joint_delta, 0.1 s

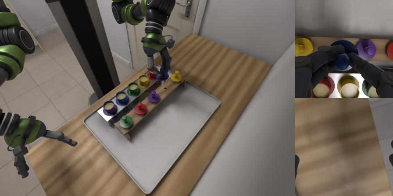R joints 9 21 81 41 -97 67, 650 -230 955, 35 2 -94, 21 -98 6, 126, tips 0 -75 146, 12 74 147, -12 74 147. L joints 8 -2 121 35 -89 102, 528 234 1027, 36 13 -93, 33 -94 0, 4, tips 0 12 145, 12 -8 146, -12 -11 147. Torso joints 735. Camera 896 26 1424, -56 21 -80, 40 91 -4

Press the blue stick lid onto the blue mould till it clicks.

R500500501500500500500 L406504544455496598496t500495498i500503498m500508497
